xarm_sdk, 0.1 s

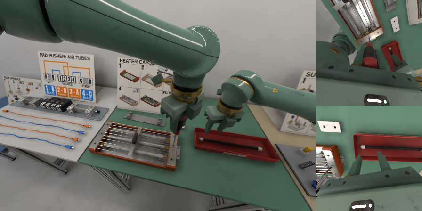R 393 -272 100, 0 1 -100, -5 -100 -1, 46. L 367 -100 198, 0 0 -100, 50 -87 0, 29. Base. Head -8 43. Camera 172 -11 472, 73 -10 -68, -13 -99 0
right.set_servo_cartesian([393.1, -271.9, 100.4, -179.7, -0.2, -2.8])
right.set_gripper_position(352)
left.set_servo_cartesian([366.6, -100.3, 197.7, 179.9, -0.2, 30.1])
left.set_gripper_position(224)
base.move(0.0, 0.0, 0.0)
head.move(-7.6, 42.7)

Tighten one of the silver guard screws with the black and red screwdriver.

right.set_servo_cartesian([393.3, -272.0, 100.4, -179.7, -0.2, -2.8])
left.set_servo_cartesian([366.1, -100.3, 195.2, 179.9, -0.2, 28.1])
left.set_gripper_position(1)
base.move(0.0, -0.1, 0.0)
head.move(-7.4, 42.8)
